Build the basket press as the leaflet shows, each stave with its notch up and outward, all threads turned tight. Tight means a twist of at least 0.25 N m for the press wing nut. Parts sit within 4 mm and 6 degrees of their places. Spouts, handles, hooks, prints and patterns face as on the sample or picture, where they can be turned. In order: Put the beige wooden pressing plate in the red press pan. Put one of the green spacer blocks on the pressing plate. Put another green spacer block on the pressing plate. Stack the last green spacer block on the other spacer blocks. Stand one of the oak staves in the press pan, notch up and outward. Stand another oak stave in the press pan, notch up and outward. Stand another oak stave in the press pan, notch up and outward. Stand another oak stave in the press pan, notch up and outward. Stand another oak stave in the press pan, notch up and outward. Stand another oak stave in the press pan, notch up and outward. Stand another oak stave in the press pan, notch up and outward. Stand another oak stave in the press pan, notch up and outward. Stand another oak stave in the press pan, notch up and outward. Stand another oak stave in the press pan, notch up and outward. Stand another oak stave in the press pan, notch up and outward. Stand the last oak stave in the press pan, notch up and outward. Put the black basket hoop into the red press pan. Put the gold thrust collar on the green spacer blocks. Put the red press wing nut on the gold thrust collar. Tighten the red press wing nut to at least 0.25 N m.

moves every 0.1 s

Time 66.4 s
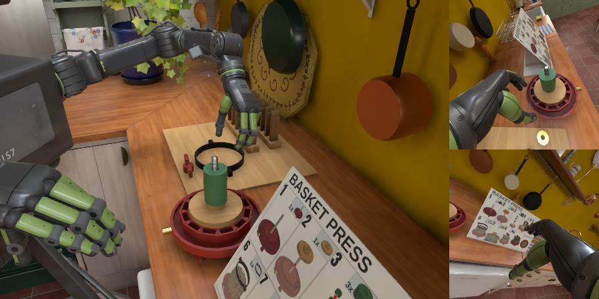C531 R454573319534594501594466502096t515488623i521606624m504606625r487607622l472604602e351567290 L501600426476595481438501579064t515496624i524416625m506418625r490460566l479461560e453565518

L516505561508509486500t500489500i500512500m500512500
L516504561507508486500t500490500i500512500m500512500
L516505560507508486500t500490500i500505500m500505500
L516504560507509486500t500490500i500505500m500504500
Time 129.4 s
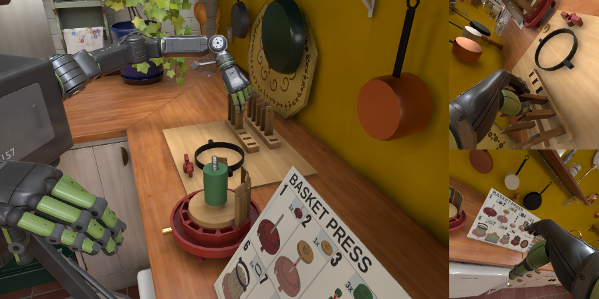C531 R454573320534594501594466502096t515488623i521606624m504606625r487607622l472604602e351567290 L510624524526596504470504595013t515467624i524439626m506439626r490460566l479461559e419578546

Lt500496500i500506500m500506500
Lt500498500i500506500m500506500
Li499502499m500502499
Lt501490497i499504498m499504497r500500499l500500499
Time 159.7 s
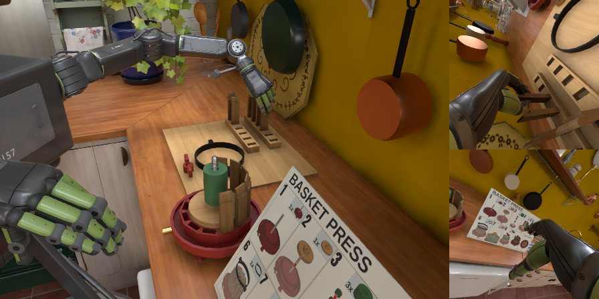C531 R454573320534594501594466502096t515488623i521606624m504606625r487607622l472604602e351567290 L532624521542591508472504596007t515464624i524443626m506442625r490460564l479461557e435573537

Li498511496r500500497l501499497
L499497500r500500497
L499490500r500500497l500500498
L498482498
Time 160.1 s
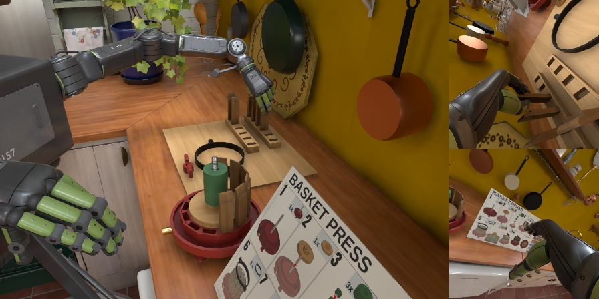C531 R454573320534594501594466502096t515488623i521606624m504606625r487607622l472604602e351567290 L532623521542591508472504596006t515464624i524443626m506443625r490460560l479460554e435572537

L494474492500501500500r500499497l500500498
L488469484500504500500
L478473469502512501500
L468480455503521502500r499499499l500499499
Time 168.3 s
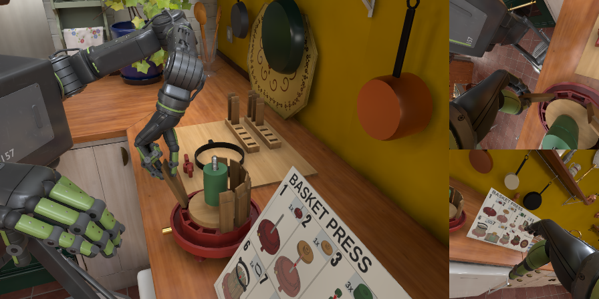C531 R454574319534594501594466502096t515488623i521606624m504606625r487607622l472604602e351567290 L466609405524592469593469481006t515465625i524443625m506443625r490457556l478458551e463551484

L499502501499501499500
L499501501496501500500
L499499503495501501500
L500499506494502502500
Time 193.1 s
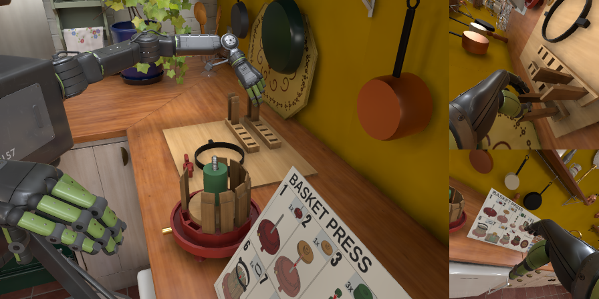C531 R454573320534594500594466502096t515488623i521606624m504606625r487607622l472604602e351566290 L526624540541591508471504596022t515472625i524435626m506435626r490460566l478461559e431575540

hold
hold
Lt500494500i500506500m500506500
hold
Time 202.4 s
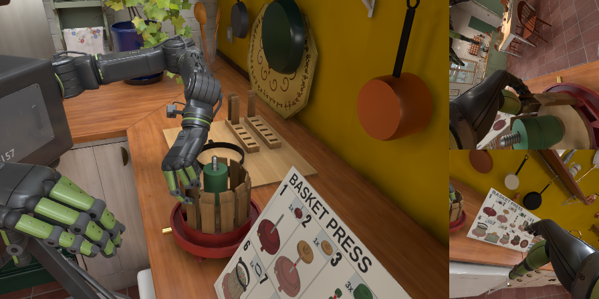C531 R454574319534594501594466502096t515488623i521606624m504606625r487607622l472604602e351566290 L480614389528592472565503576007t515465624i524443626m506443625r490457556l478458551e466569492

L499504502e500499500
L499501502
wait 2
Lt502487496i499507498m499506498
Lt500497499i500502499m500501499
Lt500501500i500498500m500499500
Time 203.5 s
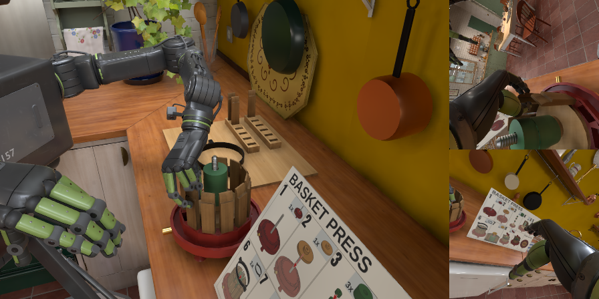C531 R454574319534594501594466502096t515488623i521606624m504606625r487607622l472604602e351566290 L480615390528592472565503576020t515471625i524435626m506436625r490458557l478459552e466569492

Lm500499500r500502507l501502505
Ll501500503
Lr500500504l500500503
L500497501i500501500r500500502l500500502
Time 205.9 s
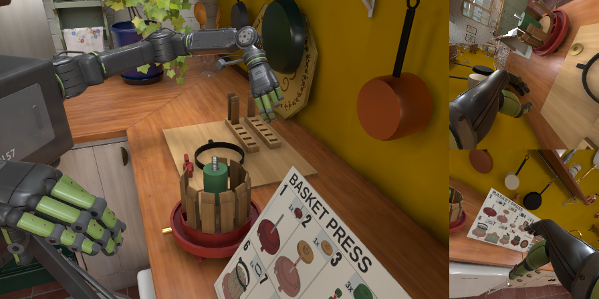C531 R454573320534594501594466502096t515488623i521606624m504606625r487607622l472604602e351567290 L530606469541591492510505599022t515472625i524435626m506435625r490460566l478461560e448572526

L515515524
L508512513
hold
L500500501
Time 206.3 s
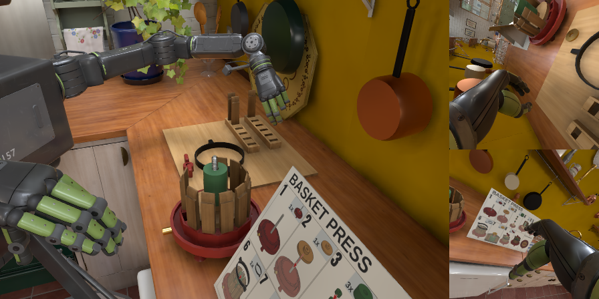C531 R454573320534594501594466502096t515488623i521606624m504606625r487607622l472604602e351566290 L536612479542591494505504600021t515472625i524435626m506435625r490460566l478461560e448573525

hold
hold
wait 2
L499499499
L498499498
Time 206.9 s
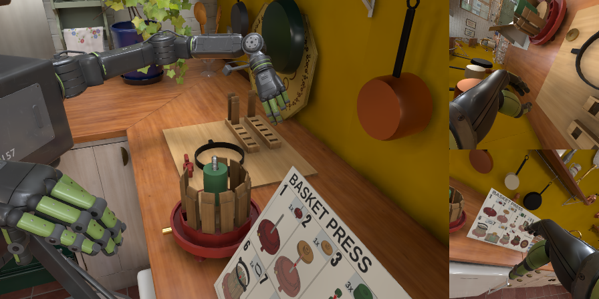C531 R454573320534594501594466502096t515488623i521606624m504606625r487607622l472604602e351566290 L536612479542591494505504600021t515472625i524435626m506435625r490460566l478461560e448573525

hold
hold
hold
B500500502
B500500512
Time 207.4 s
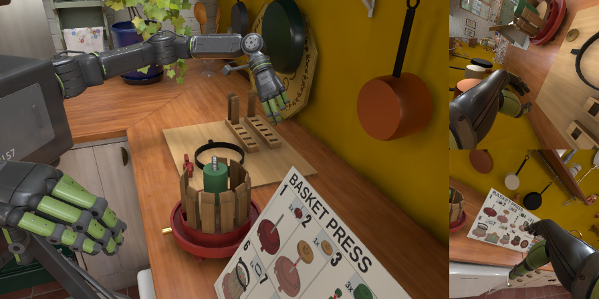C531 R455573320534594501594466503096t515488623i521606624m504606625r487607622l472604602e351566290 L535612479542591494505504600021t515472625i524435626m506435625r490460566l478461560e448573526

B501499528
B501499545
B501499557
B501499565
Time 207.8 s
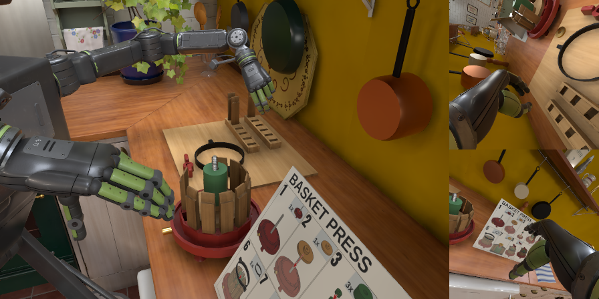C531 R467574331533594505593466513096t515488623i521606624m504606625r487607622l472604602e367566289 L528612498542591500493504600021t515472625i524435626m506435625r490460566l478461560e436573535

B502499567
B502499564
B501499556
B501499544
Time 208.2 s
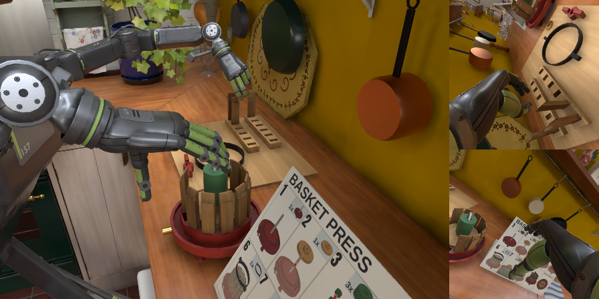C531 R484574354532594511588466532096t515488623i521606624m504606625r487607622l472604602e393566291 L510612530542591508473504596021t515472625i524435626m506435625r490460566l478461560e414573546

B500500528
hold
hold
hold
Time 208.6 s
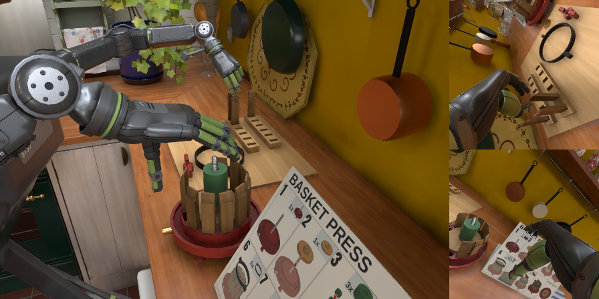C531 R486573358531594512587466535096t515488623i521606624m504606625r487607622l472604602e399566293 L506612535541591509470504595021t515472625i524435626m506435625r490460566l478461560e407573548

hold
hold
hold
hold
L500506499
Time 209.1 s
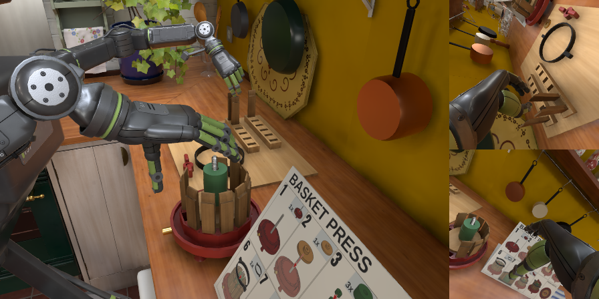C531 R486574358531594512587466535096t515488623i521606624m504606625r487607622l472604602e399566293 L506612535541591509470504595021t515472625i524435626m506435625r490460566l478461560e408573548

L501514497
L501520497500501500500
L500522499
L499519500500501500500
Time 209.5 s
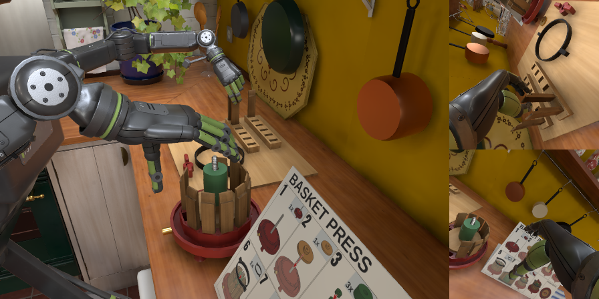C531 R486574358531594512587466535096t515488623i521606624m504606625r487607622l472604602e399566293 L507620534541591509471504595021t515472625i524435626m506435625r490460566l478461560e408576548

L499513500
L499506499
hold
hold
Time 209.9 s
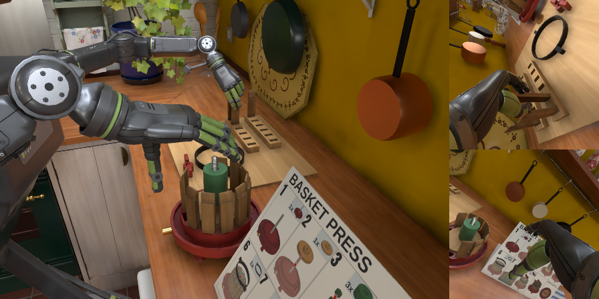C531 R486573358531594512587466535096t515488623i521606624m504606625r487607622l472604602e399566293 L507624534541591509471504596021t515472625i524435626m506435625r490460566l478461560e409578548

hold
Lt500494500i500507500m500505500
hold
Lt500494500i500508499m500506500
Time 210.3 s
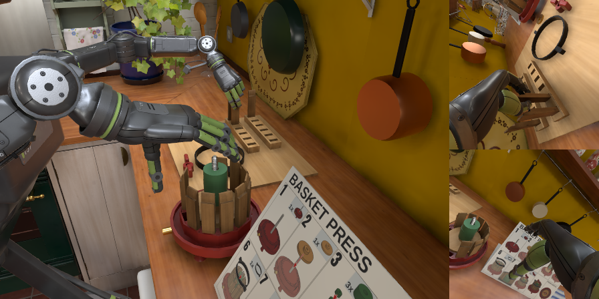C531 R486573358531594512587466535096t515488623i521606624m504606625r487607622l472604602e399566293 L507624534541591509471504596012t515467625i524441626m506439626r490460566l478461560e409578548

Lt500495500i499508499m500506500
Lt500500499i499502500m500506500
Lt500500499i499501499m500506499
Lt501489497i499505498m500503498r500500499l500500499
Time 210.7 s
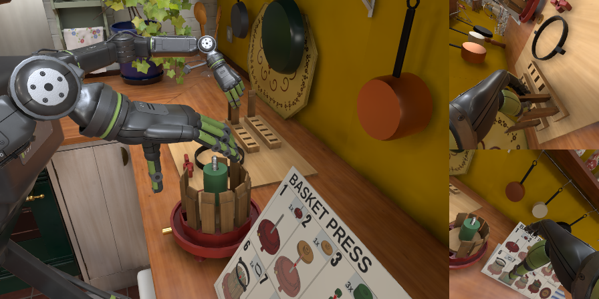C531 R486573358531594512587466535096t515488623i521606624m504606625r487607622l472604602e399566293 L507624534541591509471504596010t515468625i524443626m506444626r490460566l478461560e409578548

Lt502480494i499509497m500504497r500500497l501500497
Lt502475492i498511496m499507496
Lt502478492i497512495m499509495r500500497l501499497
Lr500500497l501499497
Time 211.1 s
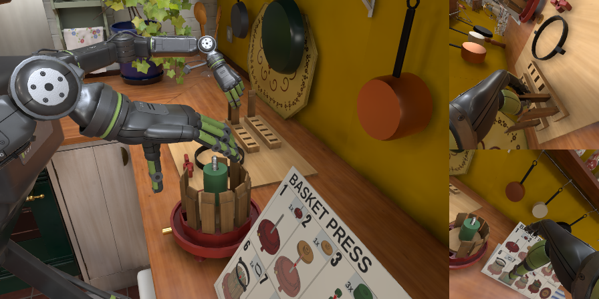C531 R486573358531594512587466535096t515488623i521606624m504606625r487607622l472604602e399566293 L507624534541591509471504596006t515465624i524444626m506443625r490460563l479461556e409578548

Lr500500497
L499494500r500500497l500500498
L499487500
L497479496r500499497l500500498
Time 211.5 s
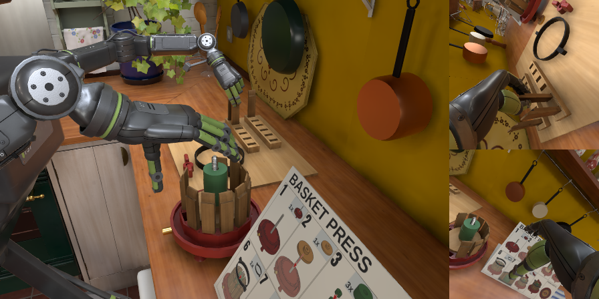C531 R486573358531594512587466535096t515488623i521606624m504606625r487607622l472604602e399566293 L507621534541591509471504596006t515465624i524444626m506443625r490460560l479460554e409577548

L495472490500501500500
L489471477501504500500e496488502
L482476459502509501500i498512496r500499498l500499499e495488502
L477484446502514502500e499492500
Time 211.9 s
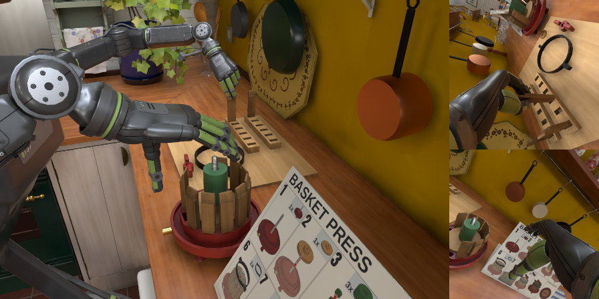C531 R486573358531594512587466535096t515488623i521606624m504606625r487607622l472604602e399566293 L502611521541591507480502598006t514465624i524444626m506443625r490459557l478460552e406572549

L474490441503519503500e504494497
L474492439504521503500r499499499l500499499e511492493
L474493439505522502500
L474493439505522502500
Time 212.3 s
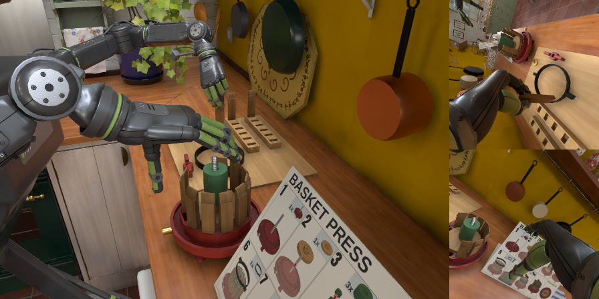C531 R486574358531594512587466535096t515488623i521606624m504606625r487607622l472604602e399566293 L493608498539592501507496600006t514465624i524444626m506443625r490458556l478459551e410569547

L474492440504522501500
L473493440504522501500e524490481
L473493440505522501500e526487477
L474493439505522500500e529487472
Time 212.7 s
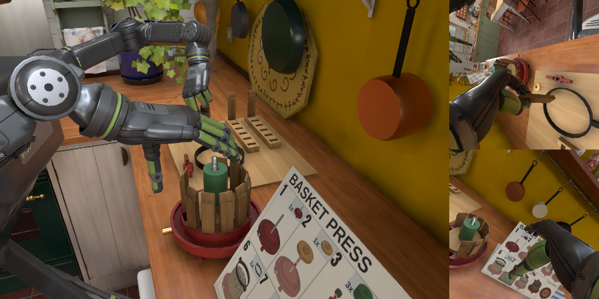C531 R486573357531594512587466535096t515488623i521606624m504606625r487607622l472604602e399566293 L482605468537593495543488590006t514465624i524444626m506443625r490458556l478458551e420565539

L474493439505522500500e530489468
L473494440505522499500e530489464
L473493441504522498500e529488459
L473493441504523498500e527488455
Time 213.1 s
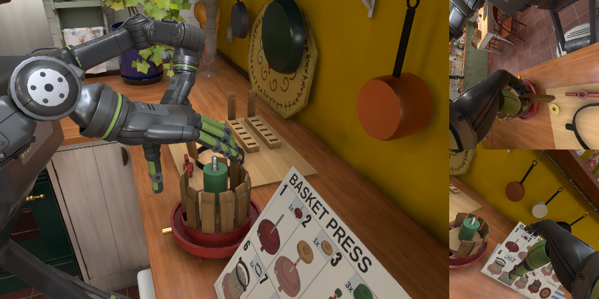C531 R486574357531594512587466535096t515488623i521606624m504606625r487607622l472604602e399566293 L472603441536593491569481570006t514465624i524444626m506443625r490458556l478458551e433560525

L473493441504523498500e526489449
L474493440504522497500e523489445
L475494440504522496500e519490441
L478496440503519497500e515493438
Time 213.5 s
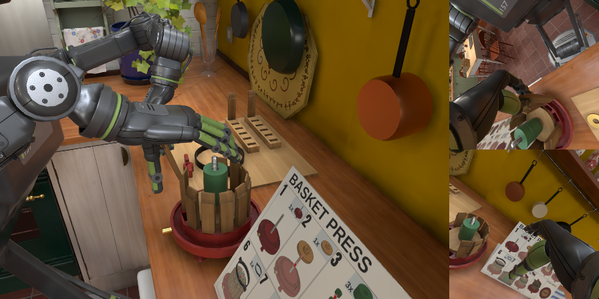C531 R486574357531594513587466535096t515488623i521606624m504606625r487607622l472604602e399566293 L463601414535592485587473542006t514465624i524444626m506443625r490458556l478458551e444555501

L484499440502515498500e510497437
L494504448501509498500e505500444
L507510462500504499500
L515512477
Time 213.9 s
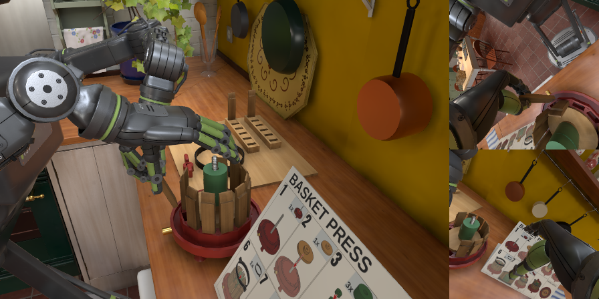C531 R486574357531594513587466535096t515488623i521606624m504606625r487607622l472604602e400566293 L463604393535592483591471531006t514465624i524444626m506443625r490458556l478458551e448555478

L516510489
L511506496
hold
hold
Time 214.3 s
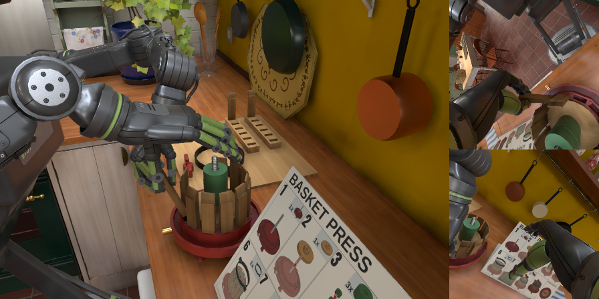C531 R486574357531594512587466535096t515488623i521606624m504606625r487607622l472604602e400566293 L468606391535592483591472531006t514465624i524444626m506443625r490458556l478458551e448558473

hold
hold
L499499502
L499499503
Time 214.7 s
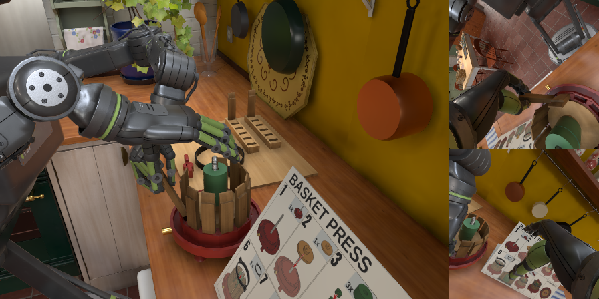C531 R486574357531594513587466535096t515488623i521606624m504606625r487607622l472604602e400566293 L467606391535592483591471531006t514465624i524444626m506443625r490458556l478458551e448558473

L499499503t504479493i497512495r500499500
hold
hold
L499499501
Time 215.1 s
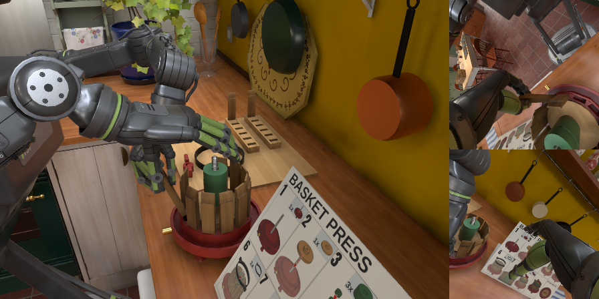C531 R486574357531594513587466535096t515488623i521606624m504606625r487607622l472604602e400566293 L467606391535592483591471531006t515465625i524444626m506443625r490457556l478458551e448558474

L500501501500498500500
L501503501500497499500
L502504501501496499500
L501504502501496500500
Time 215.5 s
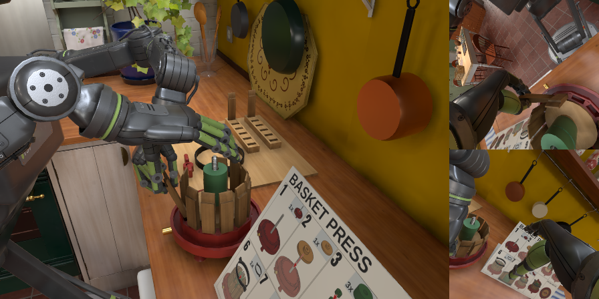C531 R486574357531594513587466535096t515488623i521606624m504606625r487607622l472604602e400566293 L469608392536592486589471535006t515465625i524444626m506443625r490457556l478458551e448559474

L500503501500497500500
L500502500
L499501500
L499501500497501499500
